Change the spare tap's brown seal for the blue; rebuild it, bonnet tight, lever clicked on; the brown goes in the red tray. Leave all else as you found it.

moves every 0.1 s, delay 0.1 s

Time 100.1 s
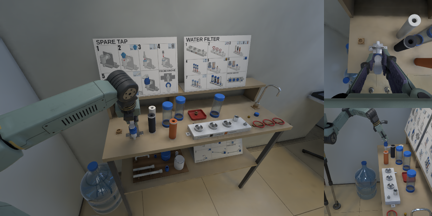C535 R466593365490589544598500520020e413550270

hold
hold
R500506501
R500502501
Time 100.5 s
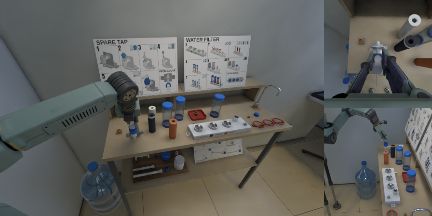C535 R466593365490589545598500520020e413550270

R500499500
R500496500
hold
hold
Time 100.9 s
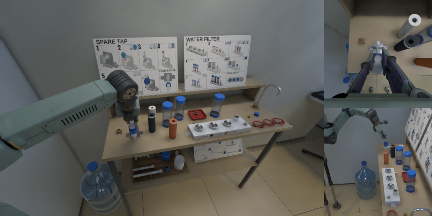C535 R466593365491589544598500520020e413550270

hold
R500499500
R500500500501500500518
hold
hold
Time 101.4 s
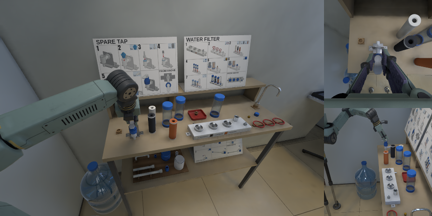C535 R466593365491589544598500520020e413550270

hold
hold
hold
R500499500500500500540
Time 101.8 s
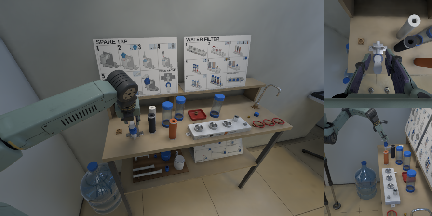C535 R466593365491589545598500520038e413550270

R500491500500500500540
R501481499500500500540
R502471495500500500540e503494501
R503464491500500500540e500502504
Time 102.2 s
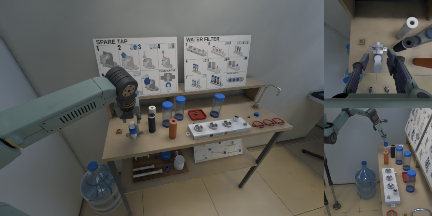C535 R466589365491589545598500521052e414548270

R502461488500500500540e501499502
R502464487499500500540e503491498
R502471489499500500540
R502480493500500500533
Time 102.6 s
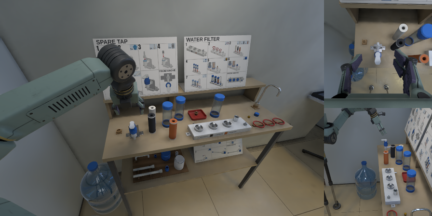C535 R467574360491589545598500520087e414547270

R501491497
R500497499
R500499500
hold
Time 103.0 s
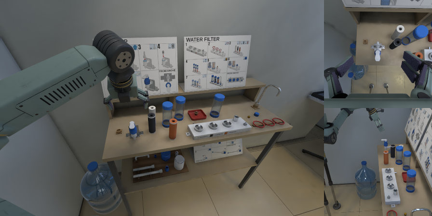C535 R467569358491589545598500520120e415545269

hold
hold
hold
hold
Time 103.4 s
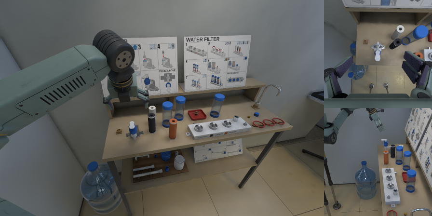C535 R467568358491589545598500520120e415545269

hold
hold
hold
hold
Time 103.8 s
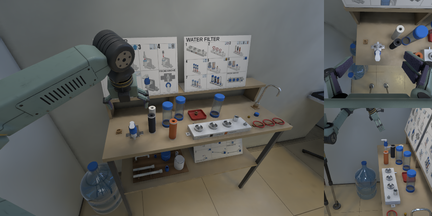C535 R467568358491589545598500520120e415545269

done
